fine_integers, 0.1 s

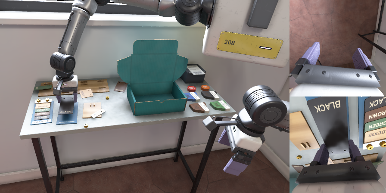R 212 -682 846, 1 0 -100, 43 -90 0, 56. L 443 -36 963, 2 -16 -99, -100 -9 0, 94. Base. Camera 900 -199 1395, -82 -16 -54, -25 97 8
21183,-68156,84597,30624,6872,101,5648,44304,-3645,96321,22362,-20469,1794,9400,0,0,0

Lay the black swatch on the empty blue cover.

21191,-68192,84438,30612,7090,147,4500,44300,-3647,96316,22361,-20467,1793,9400,21,10,0
